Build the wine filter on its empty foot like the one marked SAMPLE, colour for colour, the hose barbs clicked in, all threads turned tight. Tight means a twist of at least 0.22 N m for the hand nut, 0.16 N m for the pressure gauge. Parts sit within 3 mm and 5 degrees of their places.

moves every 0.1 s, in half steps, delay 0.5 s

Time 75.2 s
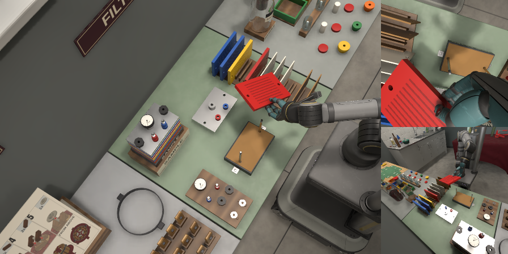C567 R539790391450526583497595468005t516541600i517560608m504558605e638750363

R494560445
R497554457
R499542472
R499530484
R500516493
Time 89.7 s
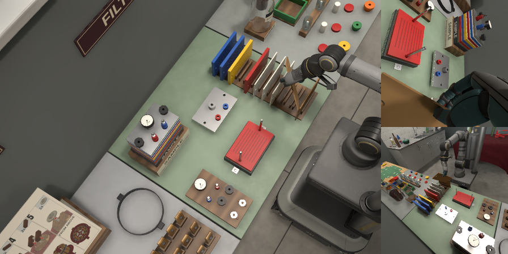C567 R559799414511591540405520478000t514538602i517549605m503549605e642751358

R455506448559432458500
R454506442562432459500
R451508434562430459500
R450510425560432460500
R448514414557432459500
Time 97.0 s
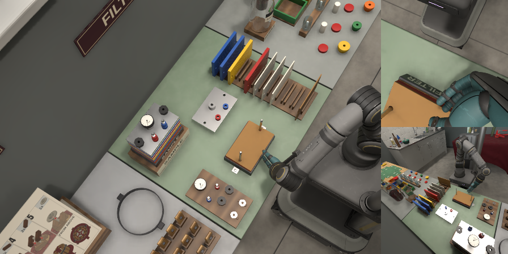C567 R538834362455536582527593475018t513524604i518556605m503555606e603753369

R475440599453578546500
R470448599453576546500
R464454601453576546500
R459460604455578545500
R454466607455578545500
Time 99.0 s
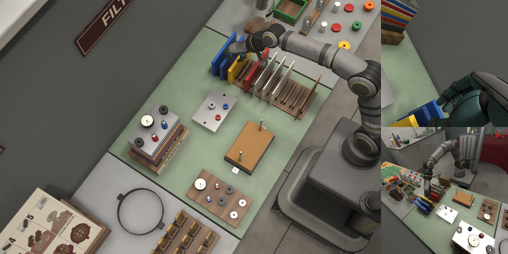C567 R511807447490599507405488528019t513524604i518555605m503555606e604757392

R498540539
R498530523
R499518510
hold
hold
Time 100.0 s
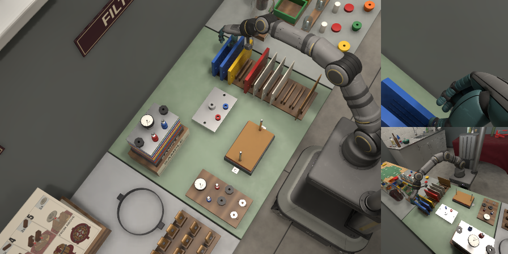C567 R505822474475597497419481555019t513524604i518555605m503555606e595773409

hold
R501514497498500501500
R501528497
R502540499
R502540499
R502530499
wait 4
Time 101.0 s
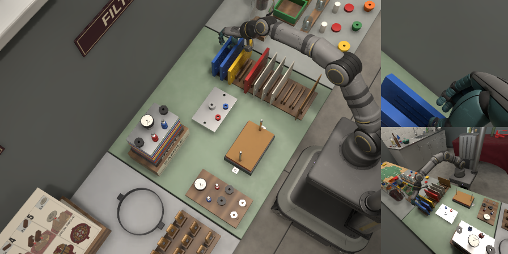C567 R506826474474597496419481555019t513524604i518555605m503555606e596773410

Rt501508500i500495500m500499499
Rt502514497
Rt502515497
Rt502516495i500497500
Rt502517493i500494499
Rt502519491i500492499m500500501
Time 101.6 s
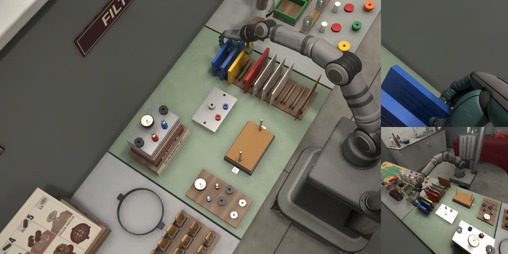C567 R506829474474597496419481555019t513524604i518555605m503555606e596774410

Rt502517492i500490498m500498501
Rt502515492m500496500
Rt502513493i499488496m500493498
R500498500m500492497
hold
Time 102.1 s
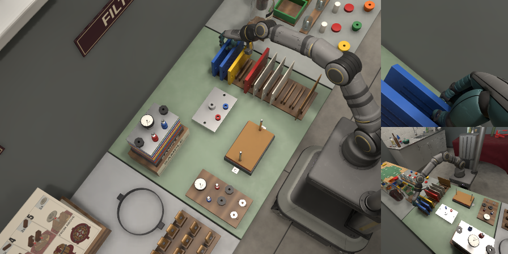C567 R506830474474597496419481555007t514535603i518555607m503556605e596774410

hold
hold
hold
hold
hold
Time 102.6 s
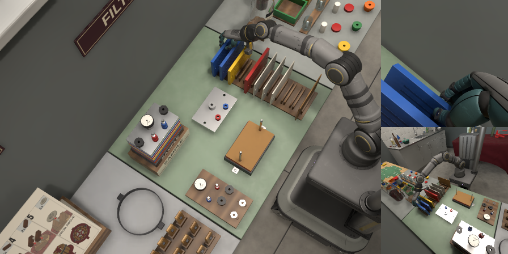C567 R506830474474597496419481555006t515537602i518556607m503556606e596774410

R501482502
R501462502
R502432499
R502406499501500502500
R504380495502498503500
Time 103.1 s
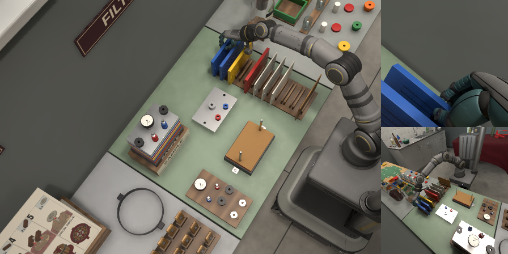C567 R506830474474597496419481555006t514536602i518555606m503555606e596774410

R508364490507496503500
R514368470514486496500
R520380445523472488500
R529406415536456475500
R535430395545444467500
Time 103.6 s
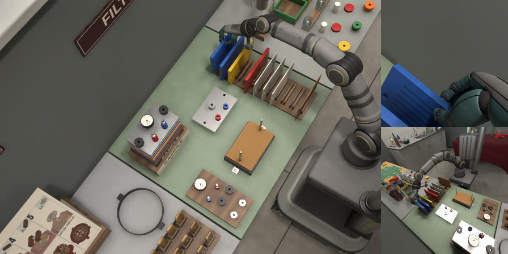C567 R506819474474596496419480555006t515536602i518555606m503555606e596772409

R541450382551436461500
R545462380553432457500
R547470383553432457500
R547476387553432457500
R546482393553432457500
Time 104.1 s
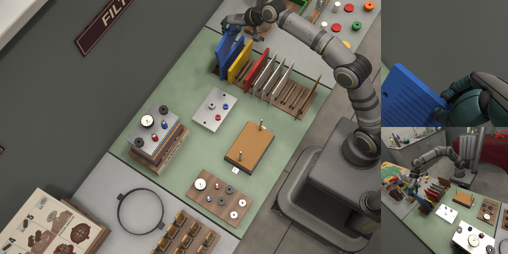C567 R509796465480598507410479538006t515537602i518556607m503555606e599765402

R545486398555430456500
R545490403555430456500
R543492407555430456500
R539496409553432457500
R537498413553432457500
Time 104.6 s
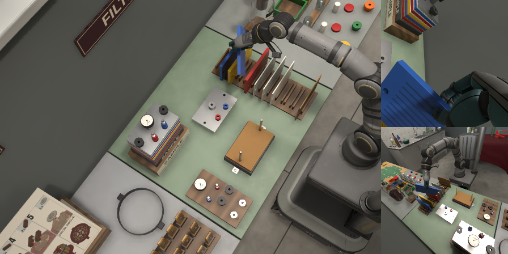C567 R519789443497592538401501489006t515537602i518556607m503555606e608754387

R533502413553432457500
R529506415553432457500
R525510416553432457500
R521514418554432459500
R516518417556432458500
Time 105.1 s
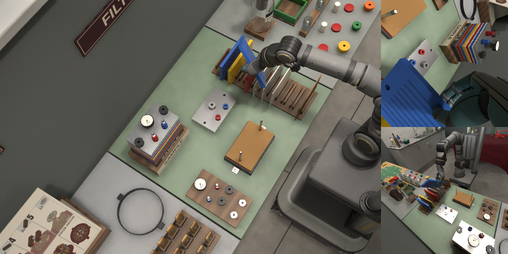C567 R528786424495572570421540453006t516537602i518556607m503555606e618749373

R512522414556432458500
R507526413556434458500
R503532411553434457500
R501538407553436460500
R497544405549438462500e506502487
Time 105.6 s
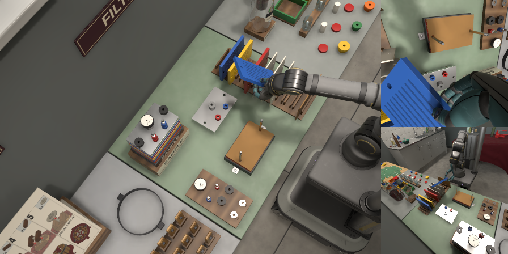C567 R532787408475545585464577448006t516537602i518556606m503555606e626749364

R497552402541446467500
R498558407533458474500
R500560417522472482500
R502560428512484490500
R503556441
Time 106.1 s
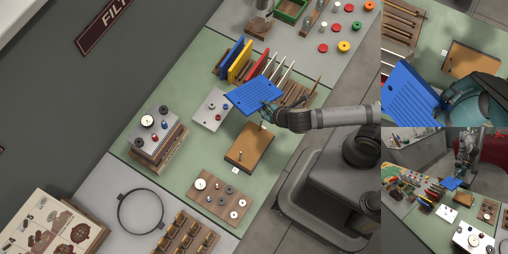C567 R533793389445524580508597476006t516536602i518556606m503555606e631749359

R503550453
R504540469
R503530482
hold
hold
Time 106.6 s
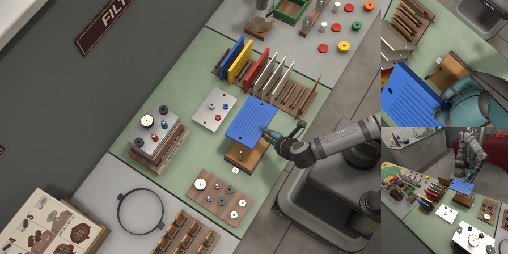C567 R532804371430519569526597499006t516536602i518556606m503554606e628749359

hold
hold
hold
hold
R499500503
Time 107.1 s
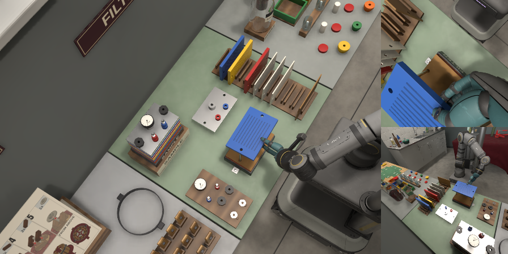C567 R533811366430519569526596500006t516536602i518556606m503554606e623749362

R500500504
hold
R500498504
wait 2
R499510503504500510500
R500520500505502516500
R500528500505502518500
R500528500505502516500
R501526502
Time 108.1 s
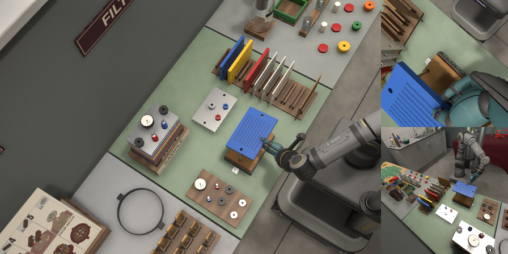C567 R533812366430519569526596500006t516536602i518556606m503554606e623749362

R501522502
R501520502
R501518502
hold
hold
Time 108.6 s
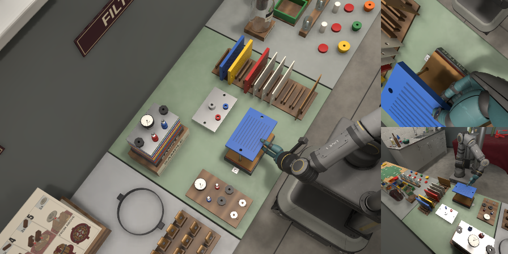C567 R533816366429511570517598502006t516536602i518556606m503554606e621749363

R499502503
hold
hold
hold
R501504502496500498500
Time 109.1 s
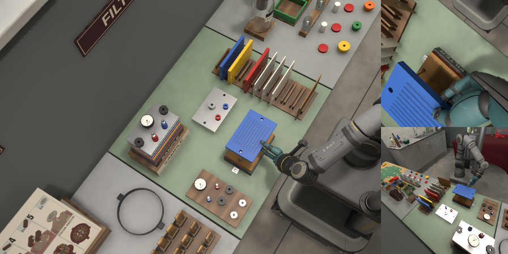C567 R533819366429510570516599503006t516536602i518556606m503554606e617749365

R501512502494500494500
R501530502493500493500
R499548503495500492500
R499562503495500492500
R499566503495500492500
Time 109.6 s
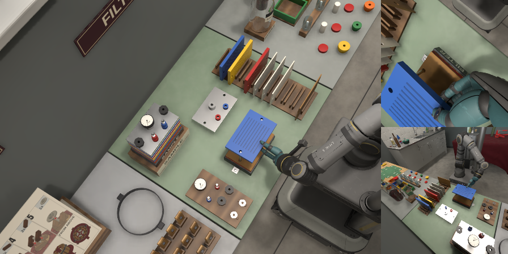C567 R533820366429510570516599503006t516536602i518556606m503554606e616749366

R501556502493500493500
R501542502493500493500
R501524502
hold
hold
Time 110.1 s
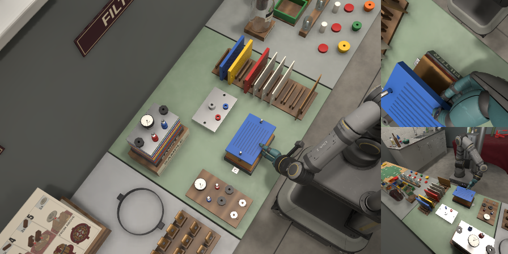C567 R533828366430517570522598498006t516536602i518556606m503554606e611750368

hold
hold
R499500503t500507497i500494499m500497499
R499502503t500501500i500499500m500499500
Rt500499500i500501500m500501500
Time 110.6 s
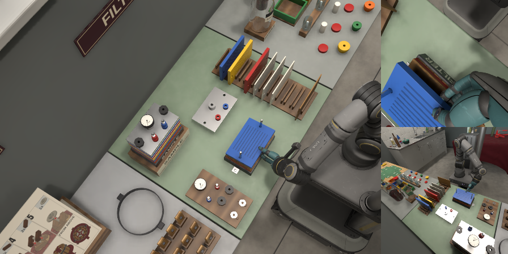C567 R533835366431522569526597495006t516536602i518556606m503554606e605752372

R502502499t500499500i500502500m500502500
R505500497
R508500495
R516500492t500499500
R520500490i500499499
R525500487
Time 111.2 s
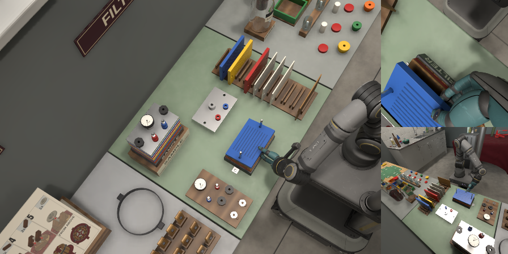C567 R533835366431522569526597495009t516535603i518557607m503556606e604752372

R525498487
R526488500496504500500m500499499
R524476523489512505500
R523470559478528509500t499495501i500498500m500498500
R521470586465542515500t498494502i500497500m500497500
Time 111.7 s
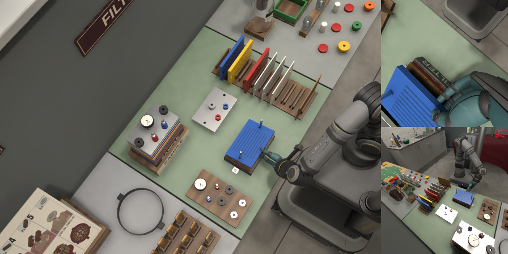C567 R535836364431521569525597495012t516534602i518559606m503557606e605752371

R524476598453556520500t498493502i499496500
R527482594447564524500t498495501
R530488585444570528500
R531490575442572527500
R530492566442574527500
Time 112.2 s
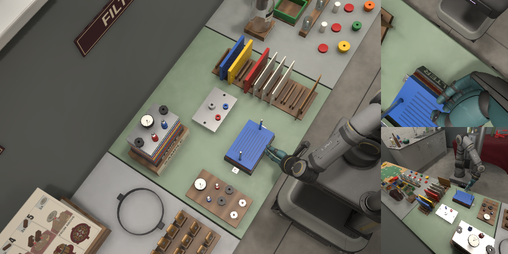C567 R540833368436525573522597487012t515532603i518557606m503556605e615749367

R530492559440574528500
R528492551442574527500
R527490547442572527500
R524488542442572527500
R523486540442572527500
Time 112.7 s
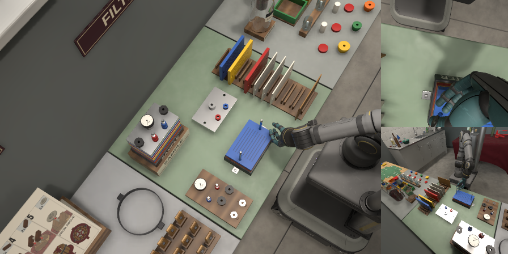C567 R547830386466546582492585449016t513526604i517554606m503554605e630749358

R522484538442572527500
R521482537441572526500
R521478537441572526500
R522476538442572527500e507502493
R523474540442572527500e506504491
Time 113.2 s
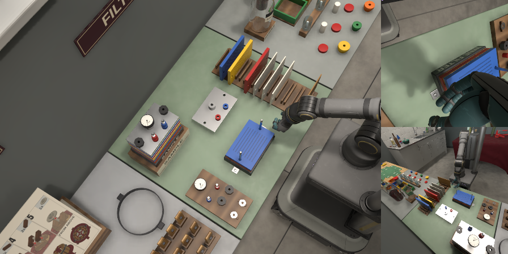C567 R553829395494574567447554435016t513525604i517554606m503554605e635750358

R527474542442572527500
R529474546442572527500
R531472549442572527500
R537472555442572527500
R542474559441572526500
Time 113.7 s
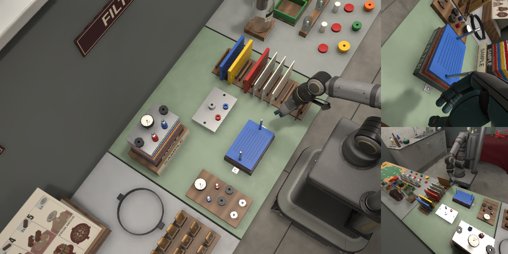C567 R558826401503595531412518456016t513525604i517554606m503554605e638750358

R549476563442570525500
R555480565445566525500
R560484561451560524500
R564490557458552519500
R568500547471536514500
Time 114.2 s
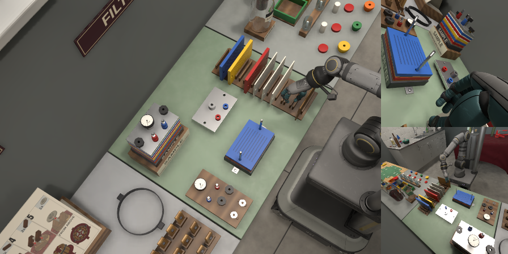C567 R564821409490599491401491504016t513525604i517554606m503554605e639751357

R570510536481524507500
R566518527
R558522518
R542522511
R526518507
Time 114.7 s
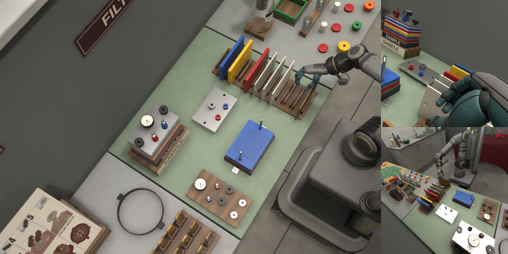C567 R574817420465588467414485549016t513525604i517554606m503554605e638750358

R512512504
hold
hold
hold
hold
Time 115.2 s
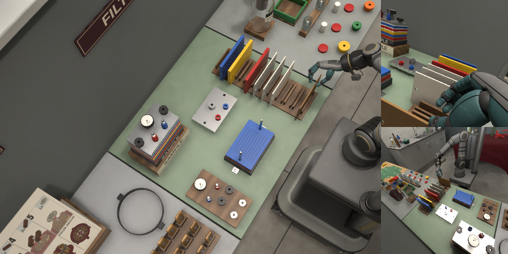C567 R586820425461585464419486556016t513525604i517554606m503554605e636750360

hold
R498502501
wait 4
R498514501
R499528503500498500500
R499538503
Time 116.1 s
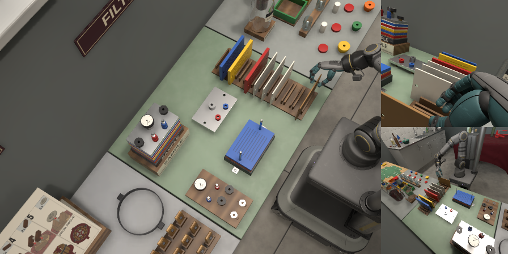C567 R587822425461585464418486556016t513525604i517554606m503554605e636750361

R499540503
R500528500
R500516500
hold
hold
R498500501
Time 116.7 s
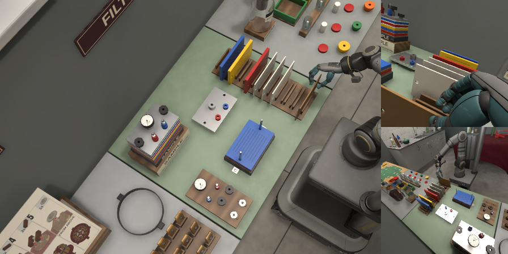C567 R587826425461585464418486555016t513525604i517554606m503554605e634749364

hold
Rt500507499i501493498m500496500
Rt501510498
Rt501510498i500493498m500496500
Rt501510498i499495499m501497500
Rt501509498i499495499
Rt501510497
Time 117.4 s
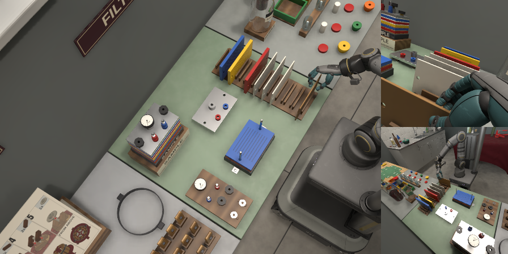C567 R587829425461585464418486555015t513525604i517554606m503554605e633749366

Rt501512495i500493497m500499500
Rt502514493
Rt502515493m499497499
Rm499496499
hold
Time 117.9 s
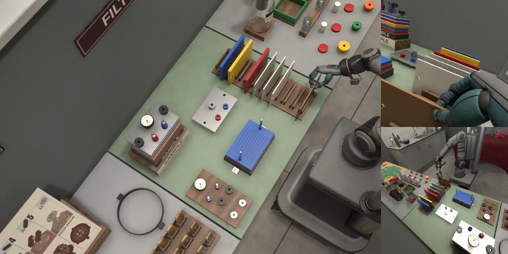C567 R587829425461585464418486555000t514535603i518548605m504549605e633749366

hold
R498482501
R498462501
R499430503
R500404500
R497380499502498499500
R490368495503494498500
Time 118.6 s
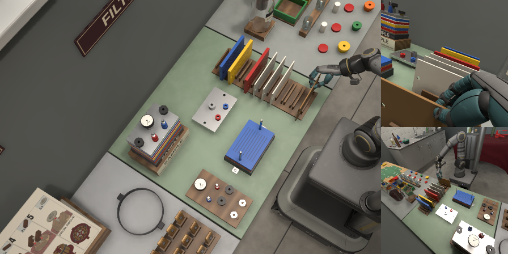C567 R587829425461585464418486555000t514537602i518549605m502549606e633749366

R469386484515482490500
R447416469526468481500
R426458454540452473500
R415490445549440465500e498500494
R416510442554432461500
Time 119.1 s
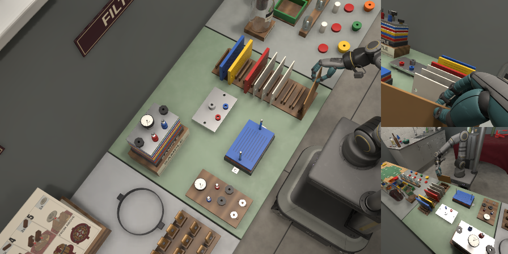C567 R587815425462585464418486555000t514538602i518549605m502549606e637750358

R422520443557430459500
R429524448557430459500
R437522452558430461500
R442520456558428461500
R447518460558428461500
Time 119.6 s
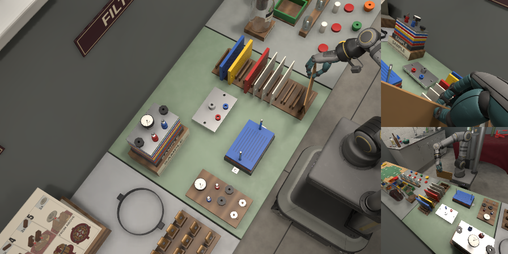C567 R578800419481595475406490533000t514538602i518549605m502549606e640752353

R450516465557428459500
R454512468559430458500
R454510468559430458500
R454506468560430460500
R451502464558428461500
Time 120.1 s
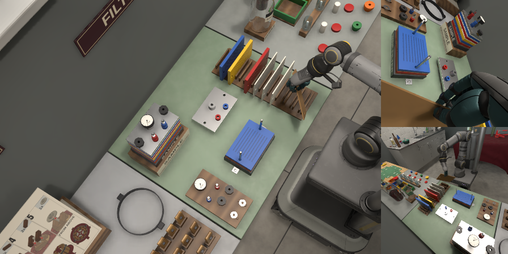C567 R565804410512598514402514485000t514538602i518549605m502549606e638751354

R450500463557428459500
R447498458557428459500
R446496451559430458500
R442496442560430460500
R439496434558430461500
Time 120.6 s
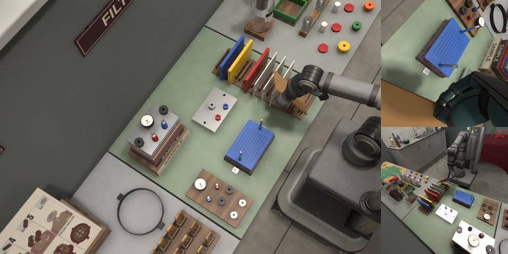C567 R555806404520578560428553455000t514538602i518549605m502549606e634750358

R436498422556432462500
R439502411552436462500
R445510402545446469500
R458518399534456476500
R472528404524472485500
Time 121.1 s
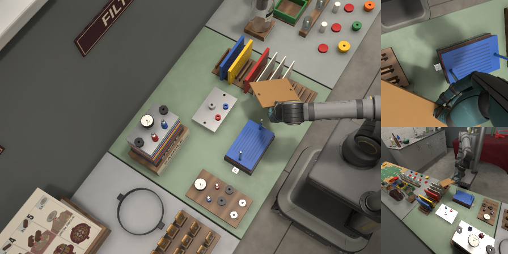C567 R544805396499543590471586459000t514538602i518549605m502549606e627749362

R488534413514484491500
R496536427
R501534438
R502530458
R503524475
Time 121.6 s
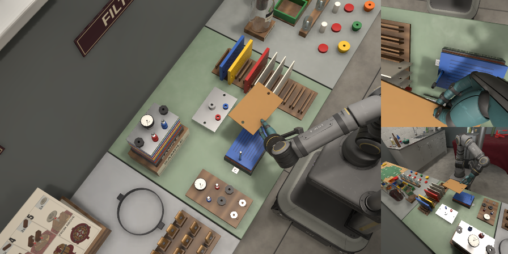C567 R532805378466515593506599487000t514538602i518549605m502549606e611750369

R501516490
R501508497
hold
hold
hold
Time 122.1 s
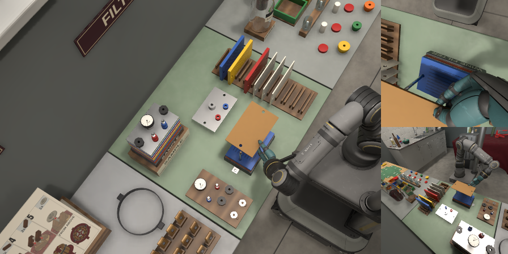C567 R530812363460510591510599493000t514538602i518549605m502549606e599754369

hold
hold
R502498503
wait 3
R499500503493498497500
R499502503487496494500
R500506504481496493500
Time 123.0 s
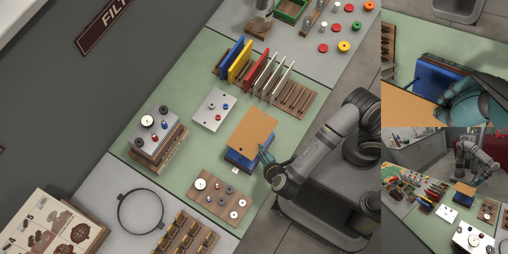C567 R530814361460510591510599493000t514538602i518549605m502549606e597755368

R499510503481496493500
R501516502485498495500e503500512
R501520502491498496500
R499522503
R499520503
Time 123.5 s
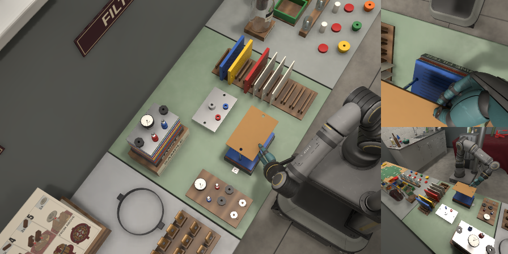C567 R531814361460515590512599489000t514538602i518549605m502549606e598755369

R499520503
R501518502
R501514502
hold
hold
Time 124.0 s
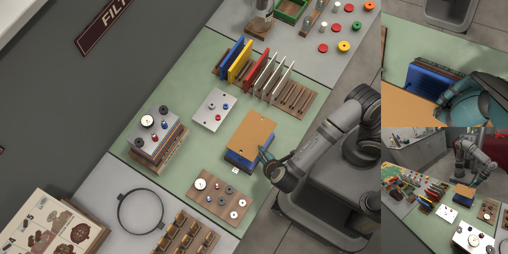C567 R531818361459523588515597482000t514538602i518549605m502549606e599754371

hold
hold
R499500503495500496500
R499502503493500493500
R500514504490502488500
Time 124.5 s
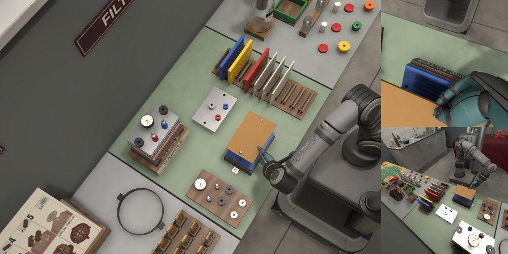C567 R531821361459523588515597482000t514538602i518549605m502549606e598755371

R500528504491500486500
R499546506490500485500
R498554504491500486500
R499550503489500486500
R498538501490500488500
R499522503492500491500
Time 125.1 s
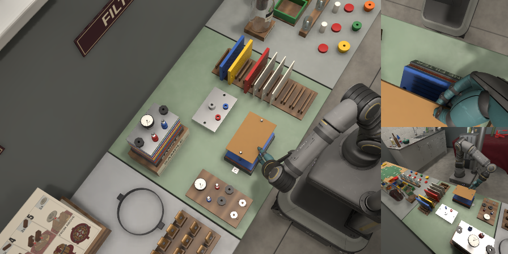C567 R531823361460528587520596478000t514538602i518549605m502549606e597755372

hold
hold
hold
R501500502
hold
